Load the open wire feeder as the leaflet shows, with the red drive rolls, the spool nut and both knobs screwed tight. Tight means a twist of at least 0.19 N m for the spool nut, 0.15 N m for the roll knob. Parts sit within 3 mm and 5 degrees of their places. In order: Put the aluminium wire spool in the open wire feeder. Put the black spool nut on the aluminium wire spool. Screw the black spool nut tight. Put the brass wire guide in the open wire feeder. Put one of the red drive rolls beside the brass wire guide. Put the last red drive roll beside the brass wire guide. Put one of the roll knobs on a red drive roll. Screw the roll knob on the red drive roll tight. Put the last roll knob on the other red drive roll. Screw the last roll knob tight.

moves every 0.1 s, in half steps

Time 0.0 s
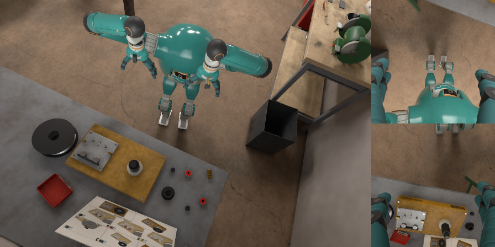C563 R470687407501600500599499484126t500425646i512574647m488574647e420665449 L543683385500600501401500515126t500575645i512426647m488426647e605660405

hold
R500496500 L500496500
R500484502e501484504 L500484502e500486502
R502470502e501468506 L499470504e501470506
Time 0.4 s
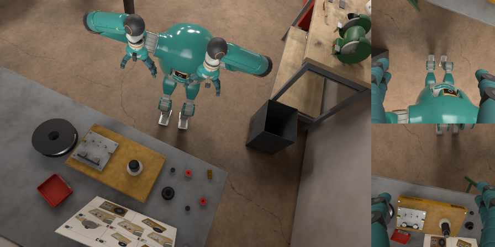C563 R470684408501600499599499484126t500425646i512574647m488574647e420663449 L543681385500600501401500515126t500575645i512426647m488426647e605659405

R502458502498500500500e503458507 L501458504498500500500e500458510
R500450502e505456505 L502448502e496456509
R500444502e507452505 L500442502e494450513
R500450502e505454505 L500450502e496454511
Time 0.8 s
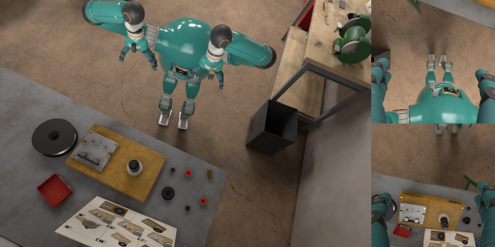C563 R470672408501600499599499484126t500425646i512574647m488574647e422653450 L543669386500600500401500515126t500575645i512426647m488426647e604648408

R502452502498500502500e505454507 L500452502498500500500e500454510
R502456502e503456507 L500456500e499456508
R502454502e503454507 L500454502e498454510
R500456502e505456509 L500456502e498456512
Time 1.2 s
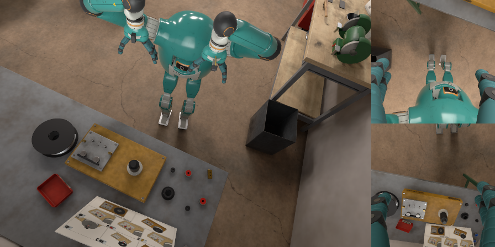C563 R470662409500600498599499484126t500425646i512574647m488574647e422643452 L543658387501600499401501515126t500575645i512426647m488426647e603638410

R500456502e505456509 L500456502500500502500e498456514
R500462500e505460507 L500460500e498462512
R500464498e505464507 L500464500e496464511
R498468498e505466507 L501470496e494466513
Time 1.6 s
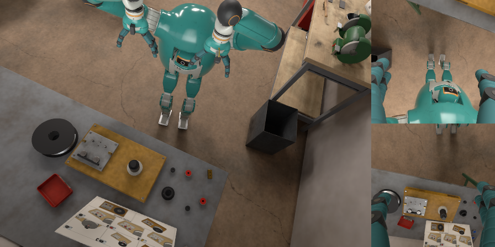C563 R470653409500600498599500484126t500425646i512574647m488574647e424634453 L543650387500600499401500515126t500575645i512426647m488426647e602629413

R499476496502500498500e506468509 L499478494502500498500e493468515
R499492492e505476507 L497494491e494478511
R500506490502500500500 L498506489502500500500
R499508494502500500500 L499508492502500500500
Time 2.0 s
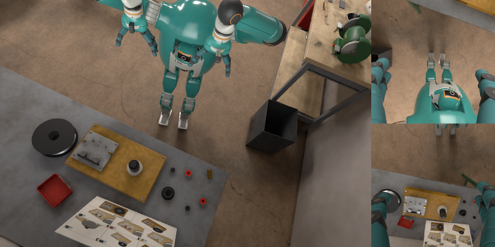C563 R470651408501600499599499484126t500425646i512574647m488574647e425629455 L543648386500600500401500515126t500575645i512426647m488426647e601624416

hold
R500492502
L501492506
B501500499
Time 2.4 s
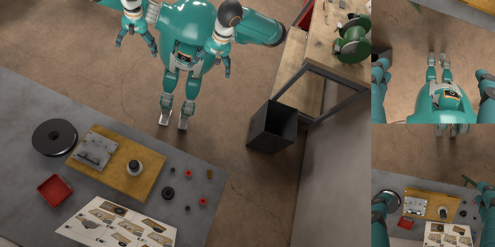C563 R470652407501600500599499484126t500425646i512574647m488574647e425629454 L543649385500600501401500515126t500575645i512426647m488426647e601625415

B505501493
B511501485
B517502476
B523502467
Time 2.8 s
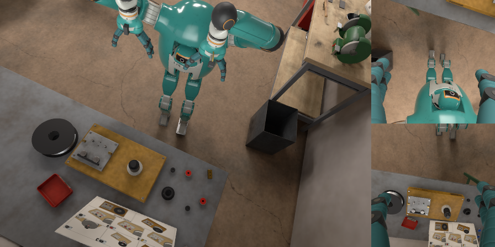C563 R465652405500600500598499478126t500425646i512574647m488574647e423629455 L536649379500600501402500520126t500575645i512426647m488426647e597625408

B529502459
B535503452
B540503445
B544503439
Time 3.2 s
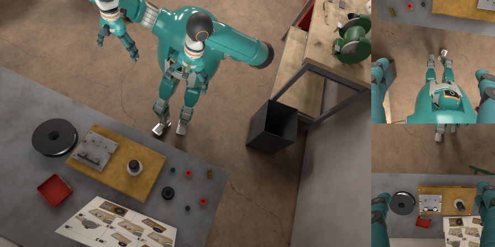C563 R450652402500600499593499463126t500425646i512574647m488574647e417629457 L517649365500600500406500535126t500575645i512426647m488426647e583625385

B548503432
B550503429
B554503425
B555503423
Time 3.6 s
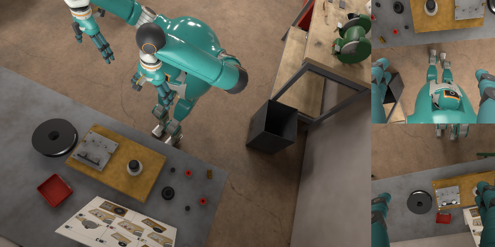C563 R428652400500600499582499443126t500425646i512574647m488574647e408629461 L485648349501600500417500555126t500575645i512426647m488426647e554625355

B557503420
B558503419
B557503420
B555502422
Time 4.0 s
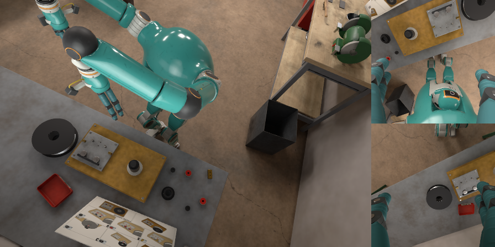C563 R404652404500600499566499425126t500425646i512574647m488574647e400629469 L446649341501600500433500574126t500575645i512426647m488426647e515625330

B554502424
B552503428
B548503433
B545503437
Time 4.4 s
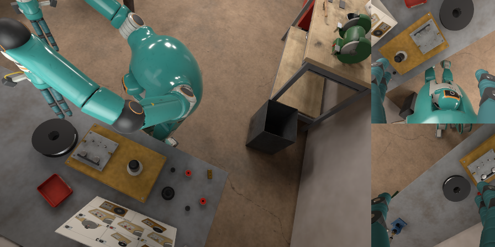C563 R384652413500600499548499412126t500425646i512574647m488574647e394629477 L412649342501600500451500587126t500575645i512426647m488426647e476625316

B541503442
B535503449
B530503457
B524502466
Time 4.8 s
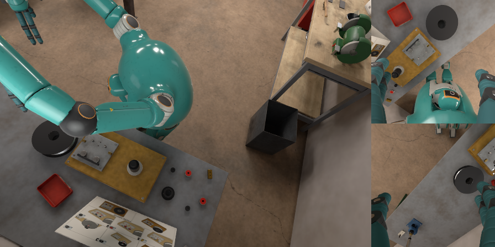C563 R372652422500600499535499406126t500425646i512574647m488574647e391629484 L388649348501600500464500593126t500575645i512426647m488426647e446625312

B519502474
B513502482
B506501491
hold
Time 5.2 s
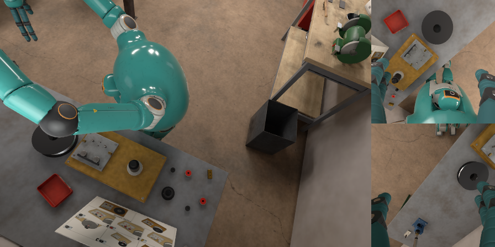C563 R368652425500600499530499405126t500425646i512574647m488574647e390629486 L381649350501600500468500595126t500575645i512426647m488426647e435625311

hold
hold
hold
hold
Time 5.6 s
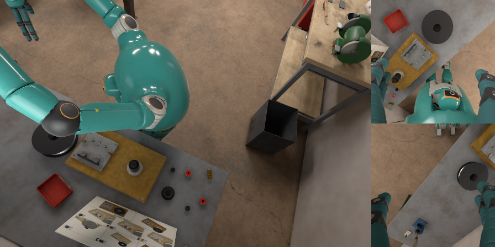C563 R369652425500600499530499405126t500425646i512574647m488574647e390629486 L382649350501600500468500595126t500575645i512426647m488426647e435625311

hold
hold
R500502500500506500500t500501500i500499500m500499500 L500502500t500499500i500501500m500501500
R499516492506530501500t500509500i500491500m500491500e515478495 L497520493506502503500t500491500i500509500m500509500e510504479
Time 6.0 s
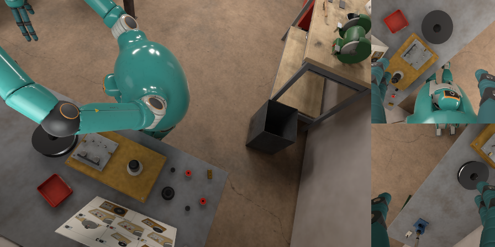C563 R369652425500600500525500403126t500426646i512573647m488573647e390629486 L382649350500600501469500595126t500574646i512427647m488427647e435625311

R497530483512558502500t500512500i500488500m500488500e521468485 L494540487513504504500t500488500i500512500m500512500e519512463
R496542475514570502500t500511499i500489499m500489499e508478477 L492560478515506505500t500489500i500511500m500511500e518526446
R495556471512572500500t500508499i500490499m500490499e495492471 L486578475515506505500t500492500i500511500m500511500e512542443
R492570466513572498500t500506500i500489500m500489500e486502465 L483592473515504505500t500494500i500511500m500511500e513552439
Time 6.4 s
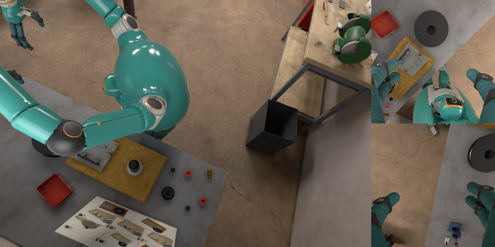C563 R368663419502600510474510404100t500440645i512557646m488557646e392624481 L380664345497599512473488595101t500560646i512443647m488443647e438630301

R490578464511572496500t500506500i500488500m500488500e479508458 L483598473515504505500t500494500i500511500m500511500e514554442
R491582460511572494500t500506500i500488500m500488500e477512457 L485600471515506505500t500494500i500511500m500511500e512560445
R493582460509572494500t500507500i500488500m500488500e477516457 L485602469515506505500t500493500i500511500m500511500e511564449
R491580460508572491500t500508500i500488500m500488500e476520461 L483600469517504505500t500492500i500511500m500511500e512566453
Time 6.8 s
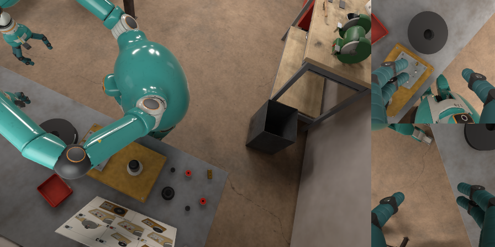C563 R366681410514598514428520433078t500448646i512543647m488543647e387627472 L376687339495597524477476594079t500552646i512456647m488456647e441643289

R491580462508572489500t500509500i500489500m500489500e472532465 L483600471515504505500t500492500i500511500m500511500e511562461
R490582464506572489500t500509500i500495500m500495500 L483602471515506505500t500491500i500505500m500505500e512558468
R490582464504572489500t500509500i500496500m500496500 L483602471515506505500t500491500i500505500m500505500e511558472
R492580462502572488500t500509500 L483600471515504505500t500491500i500504500m500504500e508558475
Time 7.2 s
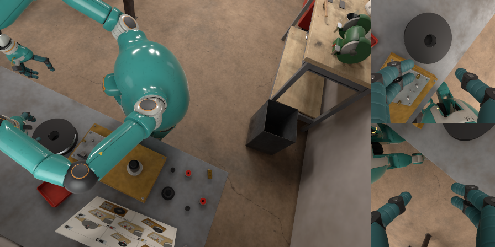C563 R364699402530595506406530482059t500459646i512535647m488535647e381634464 L373709333493593535482464591061t500542646i512464647m488464647e444657281

R492580462500572488500t500502500i500497500m500497500 L483602471516504503500t500499500i500501500m500501500e505558481
R492580464498572487500t500509499i500490499m500490499 L485602471516504503500t500494499i500507499m500507499
R492580464498572487500t500501500i500499500m500499500 L484598473515506505500t500497500i500501500m500501500
R494584466496572487500t500509499i500495499m500495499 L488590478516506503500t500495500
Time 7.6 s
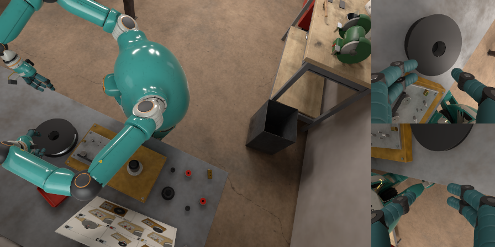C563 R362717393537592486414540533048t500465645i512530646m488530646e376643463 L369731327493588547486453587051t500536646i512468647m488468647e444670278

R494580464494572489500t500501500i500504500m500504500e481550525 L489576482516504503500
R493576468492572490500e487544530 L492556488515504505500
R495576471489572492500e490536531 L499540496514504502500
R498566477489572494500 L500520498508502501500
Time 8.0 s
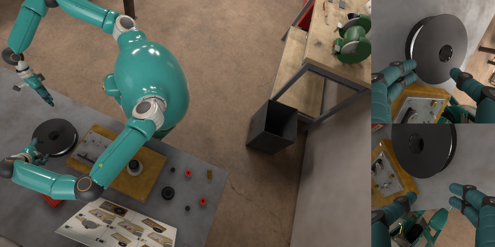C563 R361735385529587462446548569049t500466645i512532646m488532646e373652468 L368743326493582556490443582051t500534646i512467647m488467647e444681277

R501558484489572494500
R499538492487572496500e506498534
R502528498486568498500
R504514503490542498500
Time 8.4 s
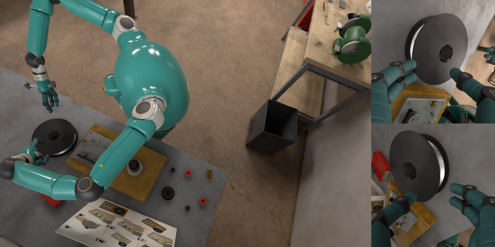C563 R361743383508582444487557581049t500466645i512533646m488533646e374652473 L368743326492582557490443581051t500534646i512467647m488467647e444682277

R502502500496514499500
R498502500
hold
hold
hold
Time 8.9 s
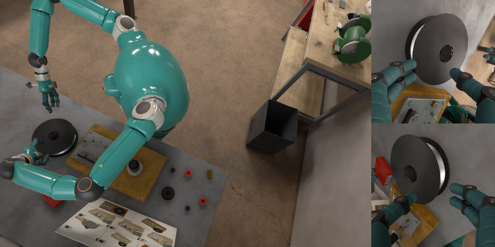C563 R360743383507582443489558581049t500466645i512533646m488533646e375651474 L368743326492582557490443581051t500534646i512467647m488467647e444681277

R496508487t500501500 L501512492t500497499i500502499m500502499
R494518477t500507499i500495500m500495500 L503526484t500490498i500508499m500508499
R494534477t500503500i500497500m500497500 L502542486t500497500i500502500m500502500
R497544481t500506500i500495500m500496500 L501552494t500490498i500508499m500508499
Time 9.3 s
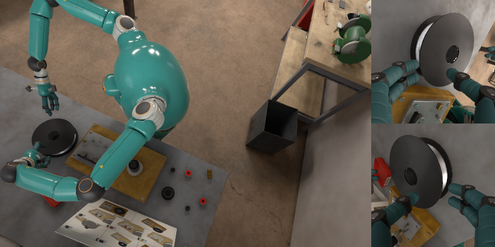C563 R360746380507582443489557581044t500470645i512531646m488531646e373654469 L369747323492582557490443581041t500529645i512471646m488471646e444684277

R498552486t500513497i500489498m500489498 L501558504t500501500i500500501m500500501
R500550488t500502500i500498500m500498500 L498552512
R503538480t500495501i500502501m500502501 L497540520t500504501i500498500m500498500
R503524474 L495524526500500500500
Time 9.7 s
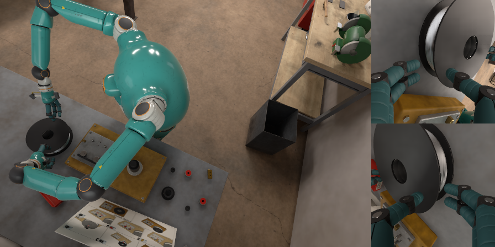C563 R360757376507582443489557581034t500474645i512526646m488526646e370661464 L368759326493582557490443581040t500529645i512472647m488472647e443690279

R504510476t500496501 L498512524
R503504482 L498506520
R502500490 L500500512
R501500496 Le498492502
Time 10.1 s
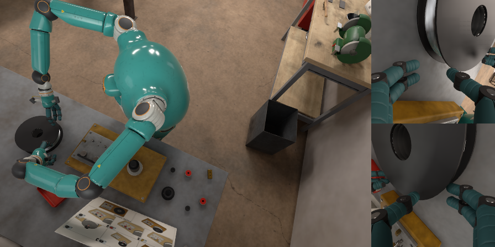C563 R360759372507582443489557581040t500470645i512528647m488528647e370662459 L368761330493582557490443581040t500529645i512472646m488472646e441691280

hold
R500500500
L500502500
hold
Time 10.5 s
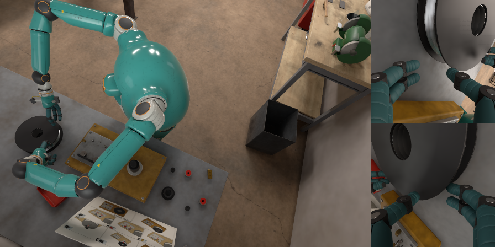C563 R360759372507582443489557581040t500470645i512528647m488528647e370662459 L368761330493582557490443581040t500529645i512472646m488472646e441690280

R498496510t500495500i500505500m500505500 L500496490t500505500i500495500m500495500
R495492528 L503492472
R496474536 L506474465
R496446532 L506446468
